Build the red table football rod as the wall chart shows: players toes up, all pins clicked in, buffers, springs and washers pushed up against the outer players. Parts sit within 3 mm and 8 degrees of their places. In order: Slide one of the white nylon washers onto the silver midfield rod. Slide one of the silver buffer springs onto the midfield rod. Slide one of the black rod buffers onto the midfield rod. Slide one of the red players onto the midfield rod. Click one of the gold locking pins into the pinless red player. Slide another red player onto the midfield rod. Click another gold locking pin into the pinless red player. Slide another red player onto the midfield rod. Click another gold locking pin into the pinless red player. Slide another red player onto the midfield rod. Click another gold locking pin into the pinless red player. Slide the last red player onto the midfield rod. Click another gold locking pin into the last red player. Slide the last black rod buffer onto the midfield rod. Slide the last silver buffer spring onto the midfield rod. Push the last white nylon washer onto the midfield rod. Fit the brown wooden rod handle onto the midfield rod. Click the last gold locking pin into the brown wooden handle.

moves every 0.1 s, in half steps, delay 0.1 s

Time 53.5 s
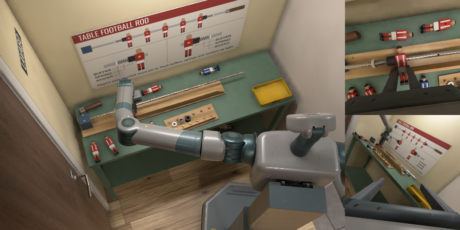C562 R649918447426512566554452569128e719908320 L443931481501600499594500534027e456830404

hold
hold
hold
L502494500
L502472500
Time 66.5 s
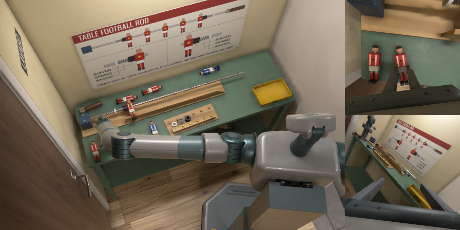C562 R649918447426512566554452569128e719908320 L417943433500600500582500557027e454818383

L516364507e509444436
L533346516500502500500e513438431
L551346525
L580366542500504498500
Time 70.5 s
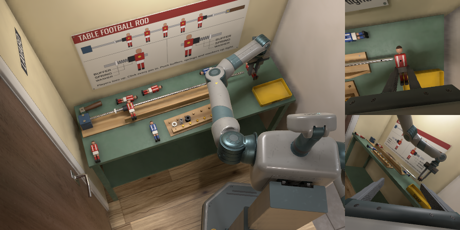C562 R650918447426512566554452569128e719908320 L616925543500600498594501535027e554856487

hold
hold
hold
hold
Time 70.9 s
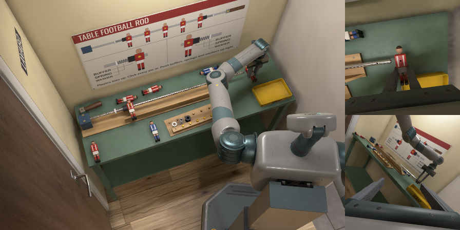C562 R650918447426512566554452569128e719908320 L616931544500600499594500534027e555860485

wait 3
L496500498
hold
hold
L498498496
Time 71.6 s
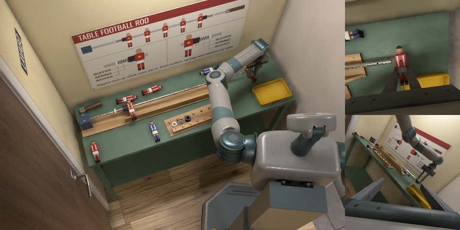C562 R650918447426512566554452569128e719908320 L616931544500600499594500535027e555860485

hold
hold
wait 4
L490498496500502500500
L482498493e482496501
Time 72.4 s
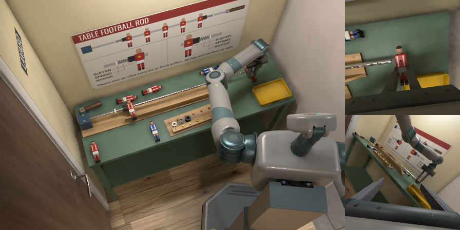C562 R650918447426512566554452569128e719908320 L616931543500600499594500535027e554860485

L472500491e470496499
L467500486
L445498479
L419498468
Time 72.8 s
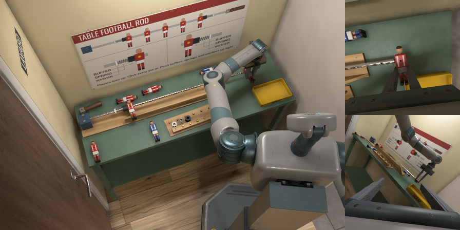C562 R650918447426512566554452569128e719908320 L612931542500600499594500534027e550860485

L386498458
L358500449
L343498442e346502448
L337498438e345496440
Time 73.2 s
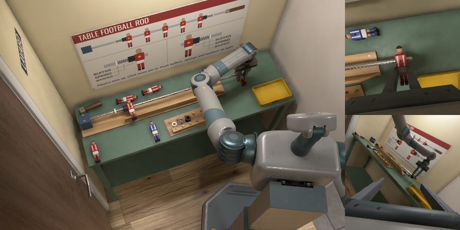C562 R650918447426512566554452569128e719908320 L597931537500600500594500534027e533862481

L337498438e351490433
L337498438e358486425
L337498438e364482417
L337498438498500500500e372478414
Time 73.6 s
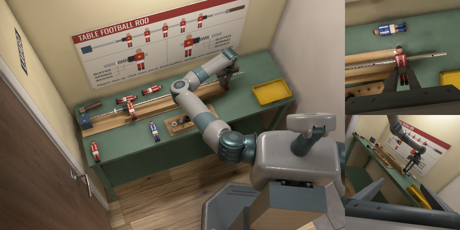C562 R650918447426512566554452569128e719908320 L571931527500600500594500534027e508861470

L337500438e378474408
L337500438
L337498438
L337498438
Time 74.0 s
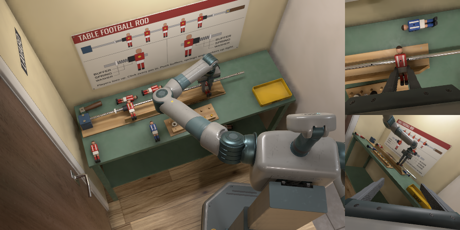C562 R649918447426512566554452569128e719908320 L545931518501600499594500534027e488857456

L337498440
L337498440
L337498440
L337500438
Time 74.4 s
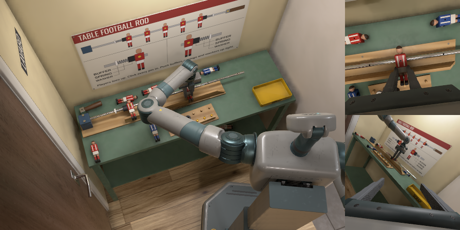C562 R649918447426512566554452569128e719908320 L519931509501600499594500534027e473851439

L337500438
L341500440
L355500445
L374500452
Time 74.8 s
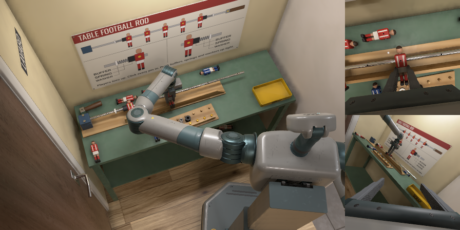C562 R649918447426512566554452569128e719908320 L493931499501600499594500534027e463843423

L402500463
L429500472
L451500482
L465500486
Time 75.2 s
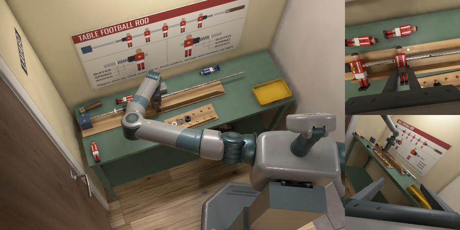C562 R649918447426512566554452569128e719908320 L475931493501600499594499534027e459838414

hold
L490500494
hold
hold
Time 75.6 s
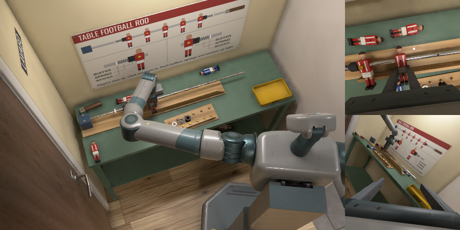C562 R649918447426512566554452569128e719908320 L471931491501600499594500534027e458837412

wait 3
L502500500
hold
hold
L502500500500500500515
hold
hold
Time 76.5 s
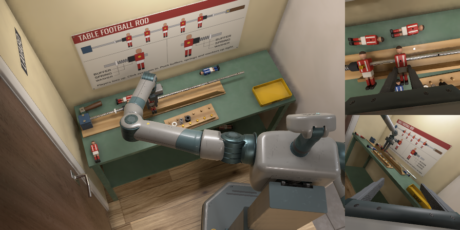C562 R649918447426512566554452569128e719908320 L471931491500600499594500534042e458837412

hold
L502484498
L502458498
L506434496
L512420491
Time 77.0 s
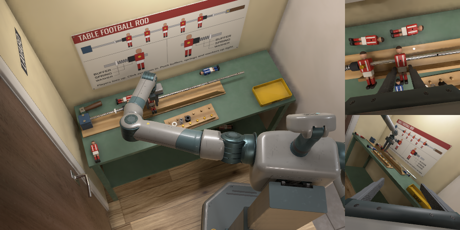C562 R649918447426512566554452569128e719908320 L471929491500600499594500534042e458836412

L537434476
L572464454
L605494433500500500480
L626516420
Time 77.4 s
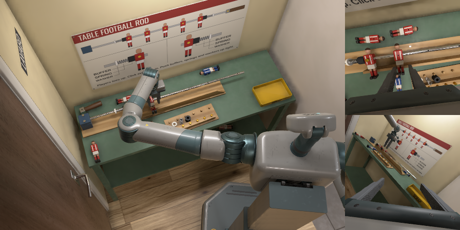C562 R649918447426512566554452569128e719908320 L475919488500600499594500534042e457832408

L634526415
L637534413
L632538416500500498500
L624540420
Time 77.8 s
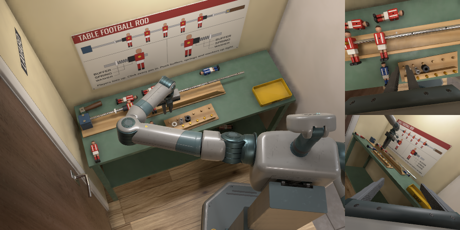C562 R649918447426512566554452569128e719908320 L498923474499600499594501534022e456831406

L601544435
L570550455500500498500
L539546474e505516518
Le503510510
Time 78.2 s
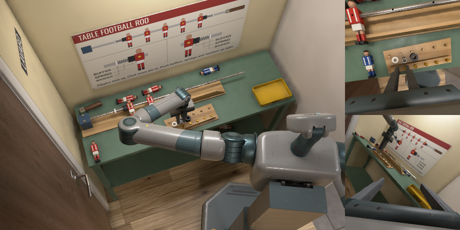C562 R649918447426512566554452569128e719908320 L512929465500600500594500534022e457835407

hold
L502504498
hold
hold
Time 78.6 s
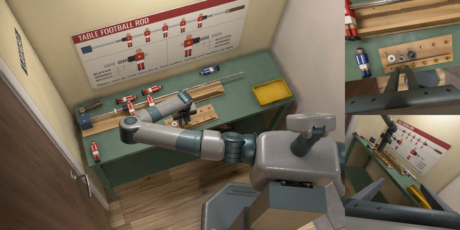C562 R649918447426512566554452569128e719908320 L515933463500600500594500534022e457836409

hold
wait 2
L500510498
L500520498
L500528498
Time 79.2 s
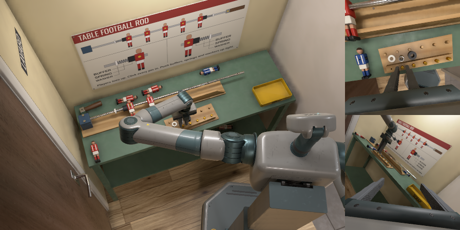C562 R649918447426512566554452569128e719908320 L515933463500600500594500534022e457836409

L500528498
L500520498
L502512498502500500478
hold
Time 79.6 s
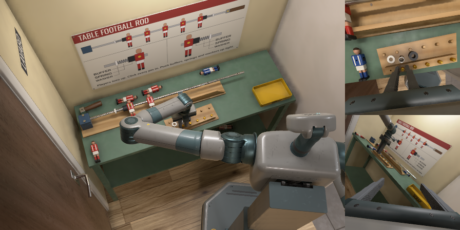C562 R649918447426512566554452569128e719908320 L514937463500600500594500534011e457838410

hold
hold
L500498498
L500480500
L496458502
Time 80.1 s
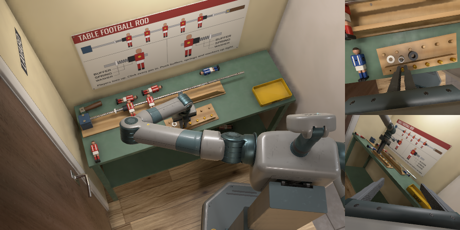C562 R649918447426512566554452569128e719908320 L515937463500600500594500534012e457838409

L479440517
L456434534
L425438558
L400444577
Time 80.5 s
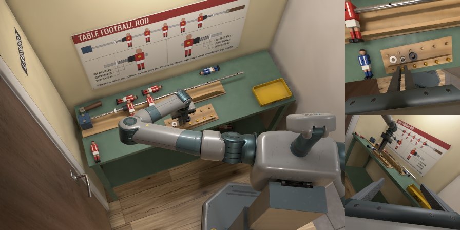C562 R649918447426512566554452569128e719908320 L512930465500600501594500534012e456834407

L381448590
L375450594
L373454596500500502500
L373456596
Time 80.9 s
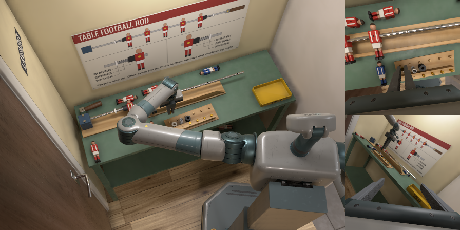C562 R649918447426512566554452569128e719908320 L495921478501600500594499534012e456831406

L377462594
L388474585
L415496564e512512541
L444520541e510512531
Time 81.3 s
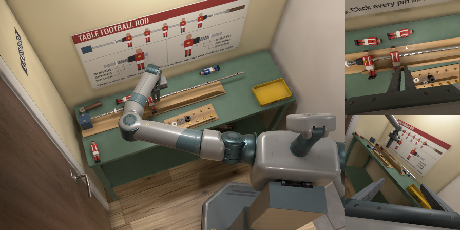C562 R649918447426512566554452569128e719908320 L475915494501600499594499534012e458834412

L471522521
hold
L496506502
hold
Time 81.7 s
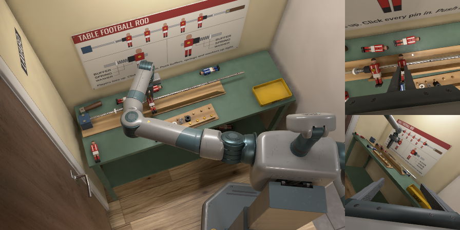C562 R649918447426512566554452569128e719908320 L468917499500600500594500534012e459835416

hold
hold
L502500498
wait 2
L502508500
L500518500
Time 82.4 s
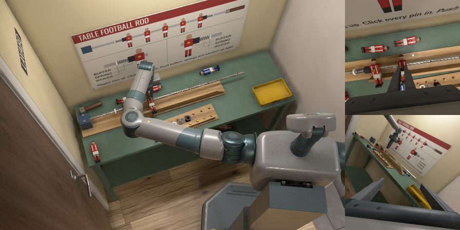C562 R649918447426512566554452569128e719908320 L468918499500600500594500534012e459835416

L500526500
L502528500
L502528500
L502526500
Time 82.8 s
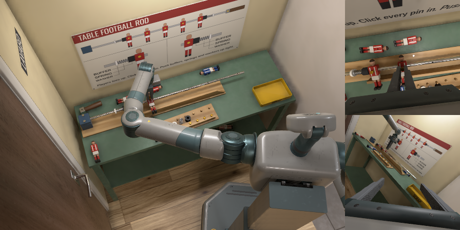C562 R649918447426512566554452569128e719908320 L467922499500600500594500534012e459836417

L502528498
L502528498
L502524498
hold
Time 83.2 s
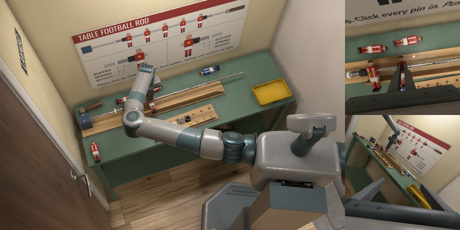C562 R650918447426512566554452569128e719908320 L468925499500600500594500534012e460837417

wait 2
L500506498
L500502498500500500510
L500500498
hold
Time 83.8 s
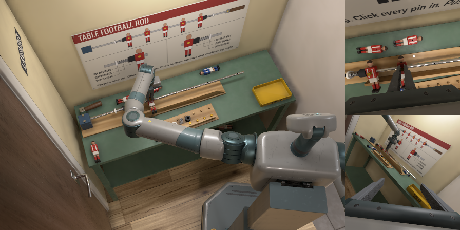C562 R649918447426512566554452569128e719908320 L468925499500600500594500534016e460838417

hold
L502492500
L502474502500506498500
L502456506502516496500
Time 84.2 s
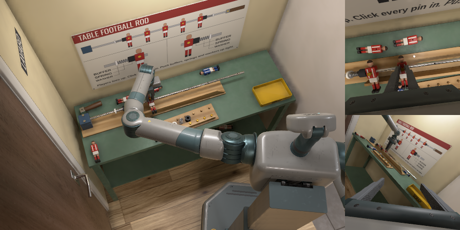C562 R649918447426512566554452569128e719908320 L467925499500600500594500534022e460838417

L499456514506540490500
L501468522513564487500
L499482530517582485500
L498492536523592485500
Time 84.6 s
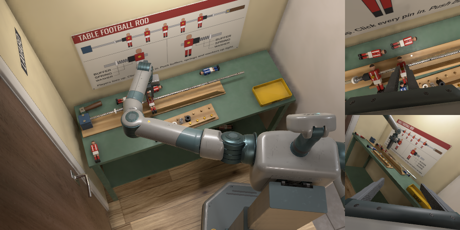C562 R649918447426512566554452569128e719908320 L467919501504600503598495517022e459836417

L498498538525594485500
L500498538529596487500
L500500536533596490500
L500500536537594490500
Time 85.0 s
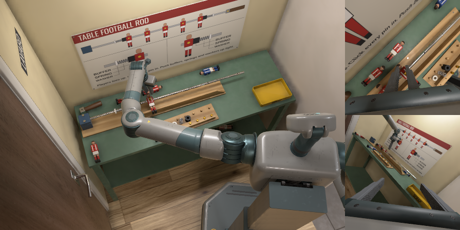C562 R649918447426512566554452569128e719908320 L467918507516598510593488466022e460837417

L498500536538594492500
L496504538540590494500
L493512556538578498500e518524541
L489526568532560500500e531538564
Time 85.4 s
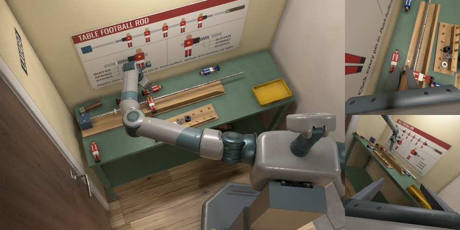C562 R649918447426512566554452569128e719908320 L467918513529594517562495422022e461840419

L489548562520538501500e537544568
L492568542510520500524e537548556
L497578520e528542537
L498572506
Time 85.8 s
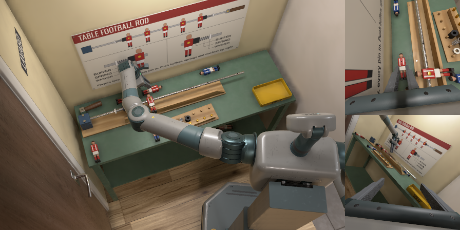C562 R649918447426512566554452569128e720908320 L465925523535591521539506408026e466846429

L500550500
hold
hold
L500502498
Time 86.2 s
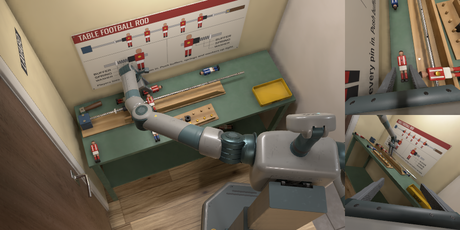C562 R649918447426512566554452569128e720908320 L465934524535591521538507408046e469851432

hold
hold
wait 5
L502510500
L502522500
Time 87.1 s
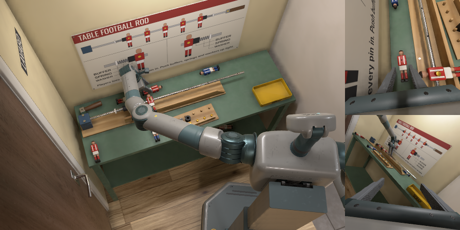C562 R649918447426512566554452569128e720908320 L465934524535591521538507408046e469851432

L502532500
L502536500
L502536498
L502534498
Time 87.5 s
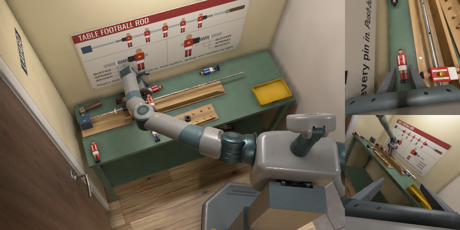C562 R649918447426512566554452569128e720908320 L465939524535591522538507408046e470853433

hold
L500512498500500500460
L500504498500500500460
L500502498500500500460
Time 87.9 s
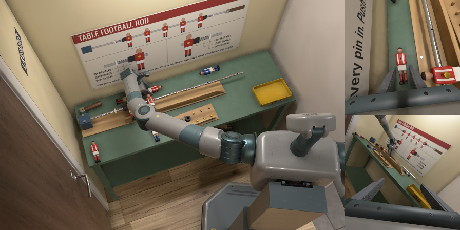C562 R649918447426512566554452569128e720908320 L465943524535591521538507408031e471856434

L500502498500500500490
L502496498500500500490
L502474500500498500490
L508444500500494502500
L530406503498482502500
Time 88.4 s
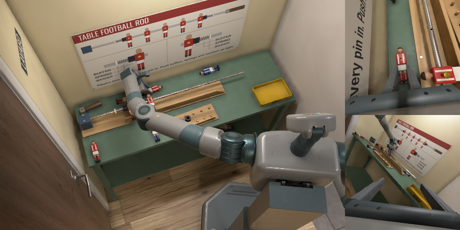C562 R649918447426512566554452569128e720908320 L465942524535591521539507408028e471855434

L558386507494468502500
L594398511492454502500
L619422514490444503500e477452473
L637452515490436502500e490472494
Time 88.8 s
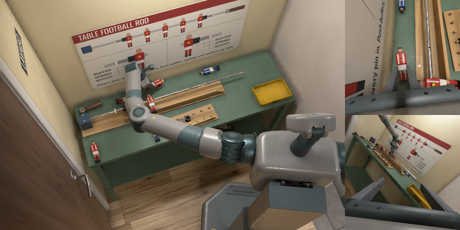C562 R649918447426512566554452569128e720908320 L474926526529593524555505417028e464845426

L645470517492434502500e502486510
L651484518494432500500
L655488520496430500500
L659490520498428498500
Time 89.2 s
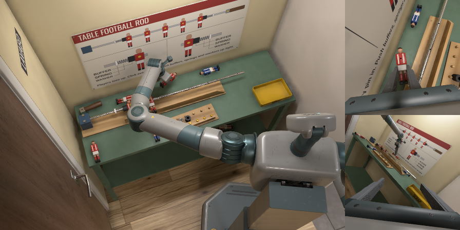C562 R649918447426512566554452569128e720908320 L494921528518594528578503438028e465843428

L661490520500426498500
L663490520502424498500
L663490520504424496500
L663488522506424496500e591548605
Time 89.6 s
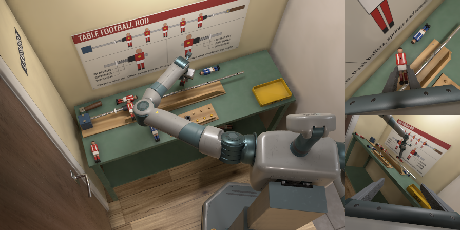C562 R649918447426512566554452569128e720908320 L519920531506595532596503473028e471849438

L663488522510424497500e605550607
L665488520510430497500e621548610
L667488518512440497500e633548607
L667488518510456498500e637540599
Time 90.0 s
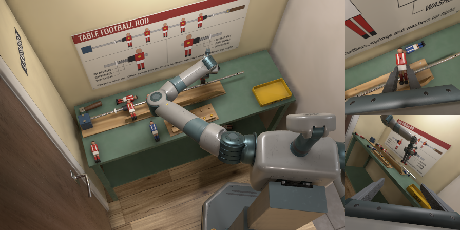C562 R649918447426512566554452569128e720908320 L545919535493593535599502514028e487857455

L669488518506474498500e640532591
L669490518e642520583
L669490516
L671490517
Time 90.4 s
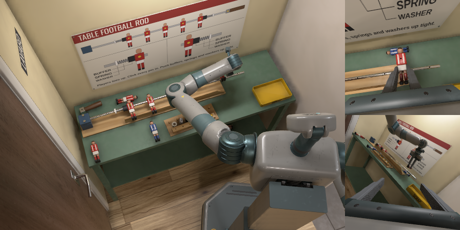C562 R649918447426512566554452569128e720908320 L576917539487592537594500534028e515863473

L671492517502500500500
L665496516
L655500516e644500539
L624518510e617504524
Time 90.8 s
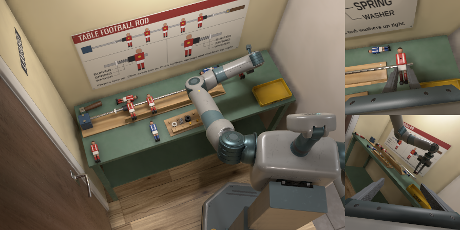C562 R650918447426512566554452569128e720908320 L603916542487592537594500534028e539864481

L582542506e578514508
L542562502e540526494
L514570499
L502560498
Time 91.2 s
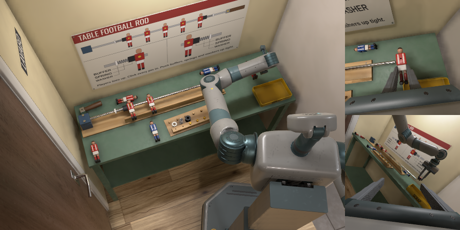C562 R650918447426512566554452569128e720908320 L616921543486592537594500534028e549866482

L500538498
hold
hold
hold
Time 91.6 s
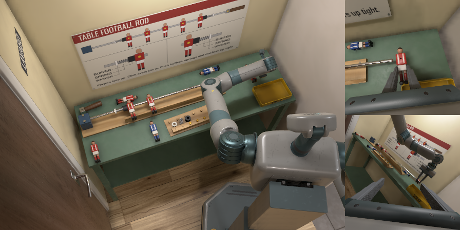C562 R650918447426512566554452569128e720908320 L616929544487592537594500534028e549870481

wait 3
L498498498
hold
hold
L498498498
hold
hold
L492498498500498506500
L484496495498498510500
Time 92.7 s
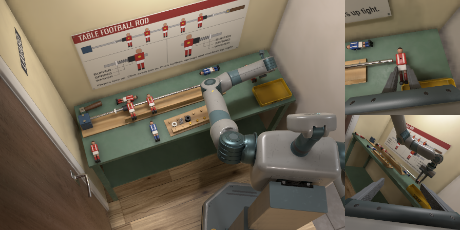C562 R650918447426512566554452569128e720908320 L616929543487592537594500534028e549870481

L478496493
L475498489
L465498486500500502500
L455500482
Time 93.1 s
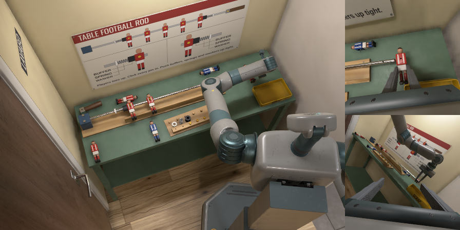C562 R650918447426512566554452569128e720908320 L613929543483592536594504534028e549869481

L439498477
L425500472502500498500e417502482
L398498463502500494500
L372500454502500492500
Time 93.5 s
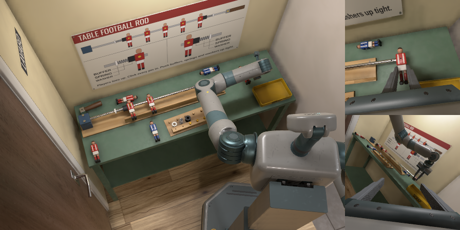C562 R650918447426512566554452569128e720908320 L605929540483591537594504534028e540870479

L353498445
L343498442e341488430
L339498440
L339500440
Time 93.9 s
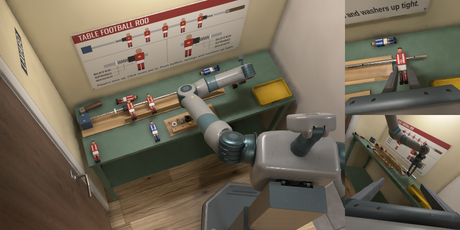C562 R650918447426512566554452569128e720908320 L584929532486591538594500534028e516871470

L339500440
L339498440
L339498440e369450395
L339498440e375442390
